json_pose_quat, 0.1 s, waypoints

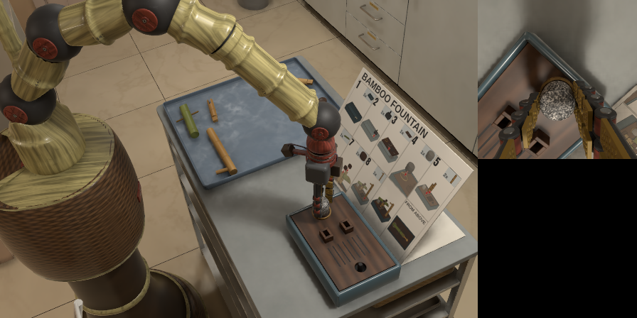R 682 -177 91, 0 0 -100, 46 89 0, 40. Base. Camera 514 -993 1135, -1 70 -72, 99 -10 -12
{"arm": {"position": [0.682, -0.177, 0.091], "rotation": [0.002, -0.234, -0.972, -0.001], "gripper": 0.040}, "base": [0.000, 0.000, 0.000]}

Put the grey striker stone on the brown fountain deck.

{"arm": {"position": [0.682, -0.177, 0.084], "rotation": [0.003, -0.235, -0.972, -0.003], "gripper": 0.032}, "base": [0.000, 0.001, 0.000]}
